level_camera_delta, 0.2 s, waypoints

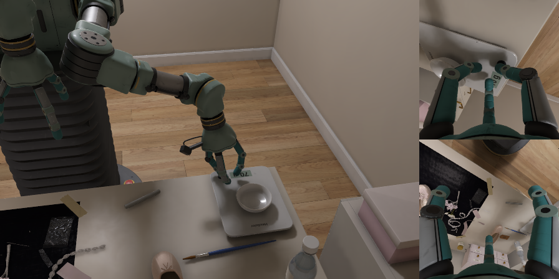R -346 488 664, 0 100 0, 98 0 19, 142, tips 0 -82 147, 71 41 147, -71 41 147. L 68 721 731, 27 94 -20, -75 34 57, 29, tips 0 21 146, 20 -12 147, -20 -12 147. Camera 761, 2 64 77, 100 -3 0

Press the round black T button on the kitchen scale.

R500500500500500500500 L501469500500500500503t500505502i501500500m499499500
